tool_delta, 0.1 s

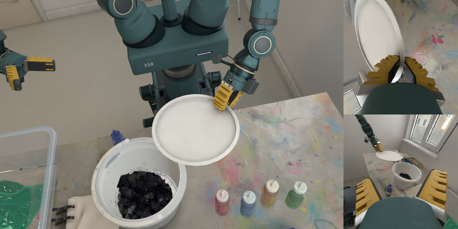R -435 543 572, 89 15 -43, -35 -37 -86, 87. L 56 694 537, -52 73 -45, 57 68 46, 3. Camera 1666, -11 80 59, 99 13 0

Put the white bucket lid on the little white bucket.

R500500500 L501464535498502503497
